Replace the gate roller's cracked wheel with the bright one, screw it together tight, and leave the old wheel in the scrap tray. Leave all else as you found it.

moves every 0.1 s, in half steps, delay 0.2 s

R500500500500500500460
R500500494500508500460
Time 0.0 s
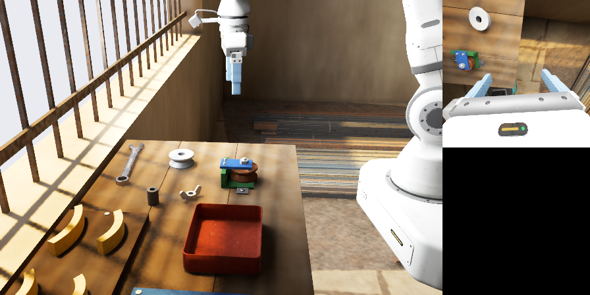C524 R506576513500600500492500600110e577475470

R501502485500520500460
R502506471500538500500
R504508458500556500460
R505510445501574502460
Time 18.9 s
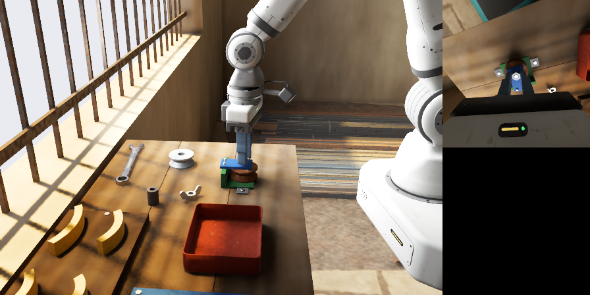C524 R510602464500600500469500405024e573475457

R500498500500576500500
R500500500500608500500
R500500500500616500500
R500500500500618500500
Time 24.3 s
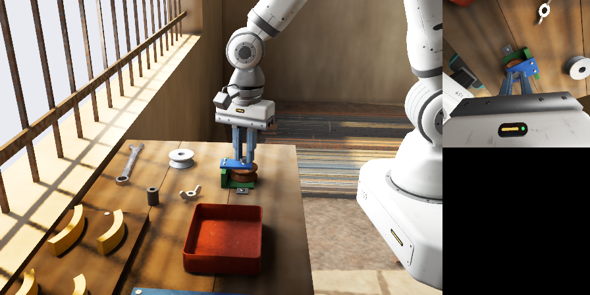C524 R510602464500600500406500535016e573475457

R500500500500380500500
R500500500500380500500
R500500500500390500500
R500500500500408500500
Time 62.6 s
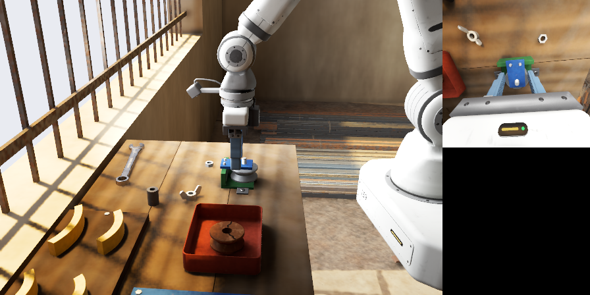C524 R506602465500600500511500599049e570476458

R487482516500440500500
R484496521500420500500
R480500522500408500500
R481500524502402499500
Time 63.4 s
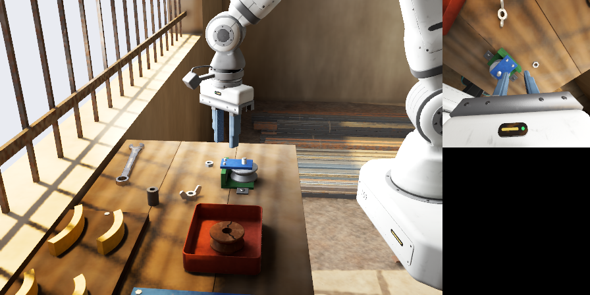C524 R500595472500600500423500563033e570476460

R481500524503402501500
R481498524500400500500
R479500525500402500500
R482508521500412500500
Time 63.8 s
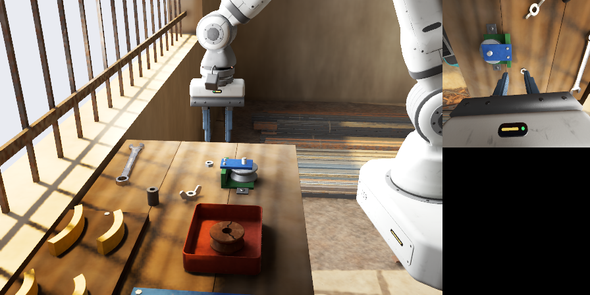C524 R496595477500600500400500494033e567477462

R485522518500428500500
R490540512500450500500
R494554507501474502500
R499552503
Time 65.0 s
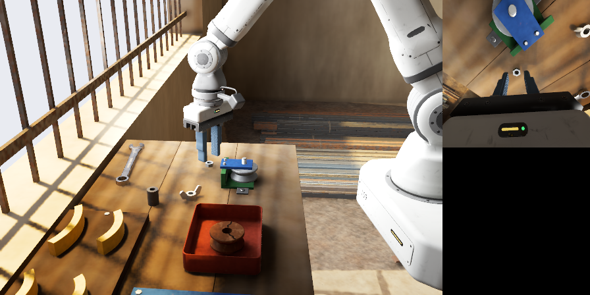C524 R491609483499600500433499426033e555483466

R500516500
R500508500
hold
R502500499
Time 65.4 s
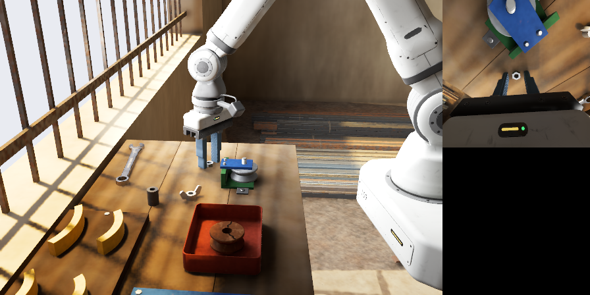C524 R491613483500600500433500426033e552485467

hold
R500500500500500500478
hold
hold
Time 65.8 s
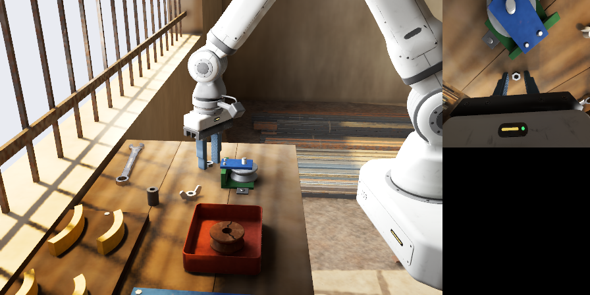C524 R491613482500600500433499426033e552485467

hold
hold
hold
R500500500500500500494
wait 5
R500484500
R500464500
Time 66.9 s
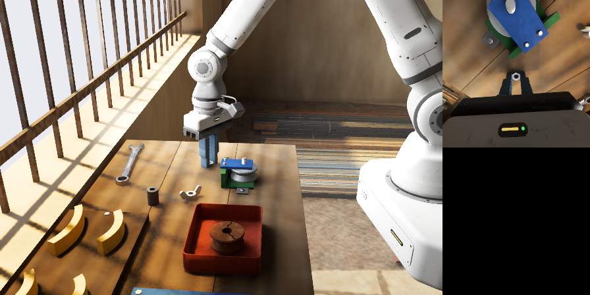C524 R491613482500600500433500426016e552485467

R502442499
R505430496
R517438483
R533456469
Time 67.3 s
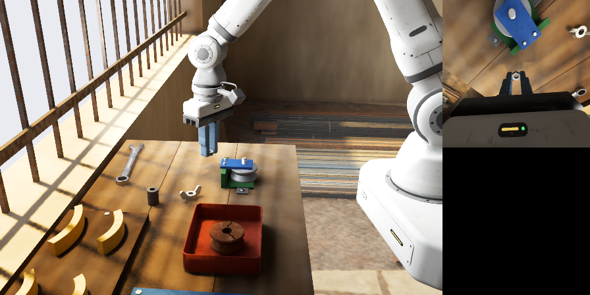C524 R491604482499600500433499426016e557482466

R552480451
R563500441
R558508444
R547506453499500498500
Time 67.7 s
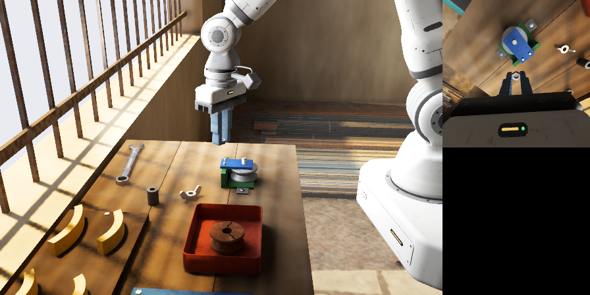C524 R500597474499600500433500426016e568477461

R533504467
R520504480
R510502492
hold
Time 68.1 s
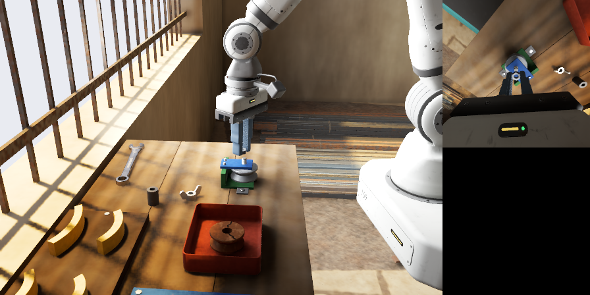C524 R509598466500600500433500426016e575474457

R502500499
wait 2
R500504500
R500510500
R500512500
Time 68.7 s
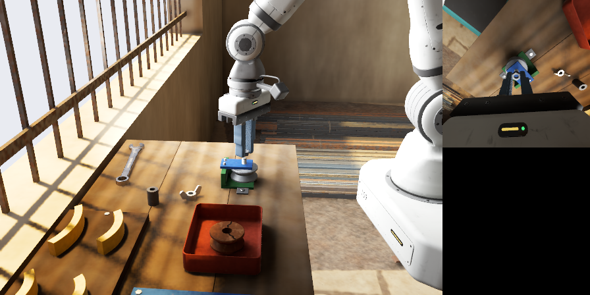C524 R510598465500600500433500426016e576474457

R500512500
R500512500
R500510500
R502506499
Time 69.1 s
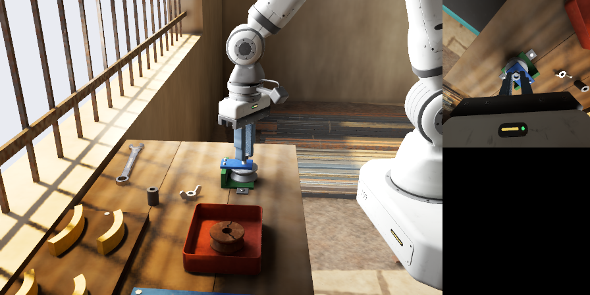C524 R510601465500600500433500426016e574474457

R502504499500504500500
R502504499500522500500
R502504499500546500500
R502504499500576500500
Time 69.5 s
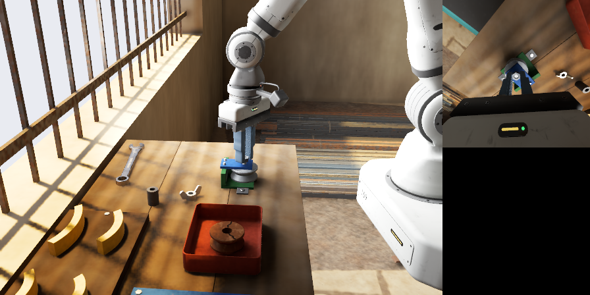C524 R510602464500600500433500426016e573475457

R502504499500602500500
R502504499500612500500
R502504499498614501500
R500504500498614501500
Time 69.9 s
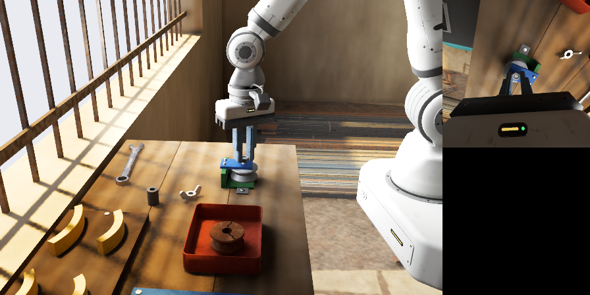C524 R510602464500600500404500472016e574475457

R500504500500614500500
R500504500500616500500
R500504500498616501500
R500504500498614501500
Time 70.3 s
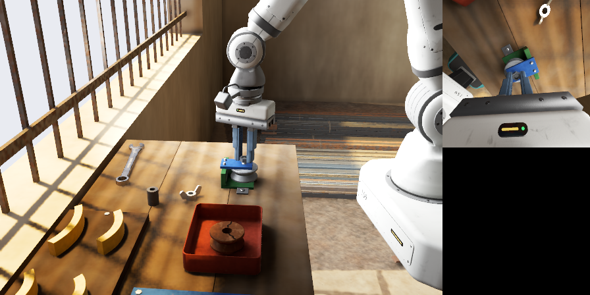C524 R510602464500600500416500554016e574475457

R500504500498614501500
R500504500498614501500
R500504500498614501500
R500504500498616501500
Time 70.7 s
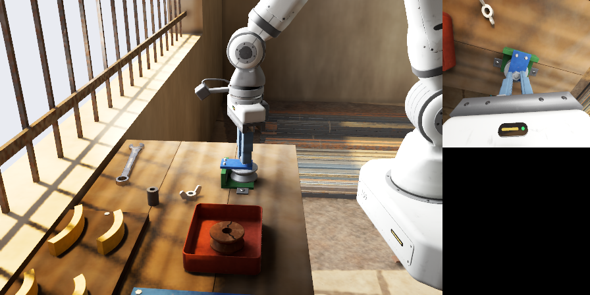C524 R510602464500600500486500599016e574475457

R500504500498616501500
R500504500498614501500
R501504502498614501500
R501504502498614501500
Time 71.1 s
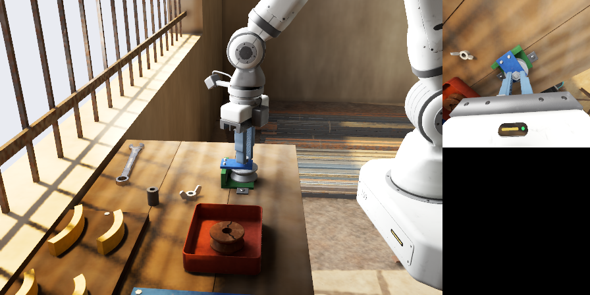C524 R510602464500600500566500575016e573475457

R501504502498616501500
R501504502500616500500
R501504502500614500500
R501504502498614501500
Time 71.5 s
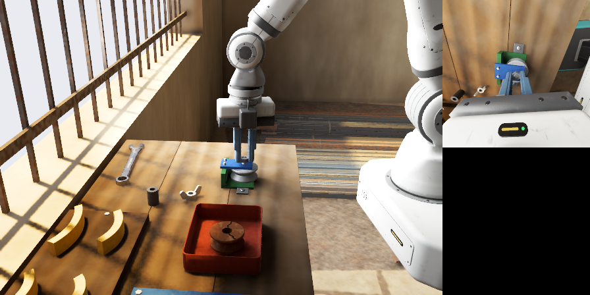C524 R510602464500600500600500499016e573475457

R501504502498612501500
R501504502500600500500
R501504502500582500500
R503502501500548500500
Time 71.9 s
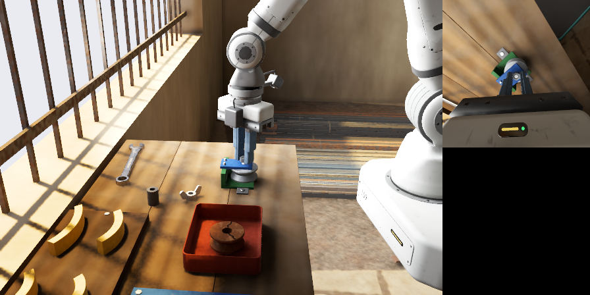C524 R510602464500600500565500424016e573475457

R503502501500518500500
hold
hold
R500500500499500498510
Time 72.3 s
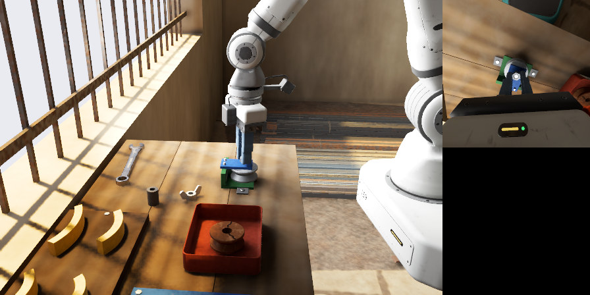C524 R510602464499600500531500405016e574475457

R500500500499492498500
R500498500500450500500
R500498500500406500500
R500500500500386500500
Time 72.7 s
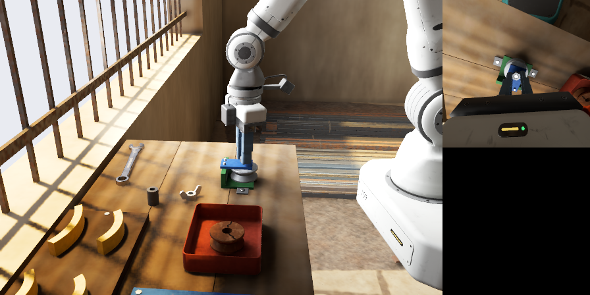C524 R510602464500600500531500405016e573475457

R500500500500382500500
R500500500500382500500
R500500500500382500500
R500500500502382499500
